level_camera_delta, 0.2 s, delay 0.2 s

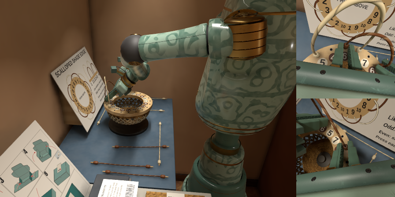R -145 500 1063, -55 70 -46, -64 0 77, 12. L -175 497 970, -71 70 6, 8 -1 100, 12. Base. Camera 651, 1 46 89, 100 -3 0

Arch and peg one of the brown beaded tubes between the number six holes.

R501505500500500499488 L502505500501500509488 B500500500
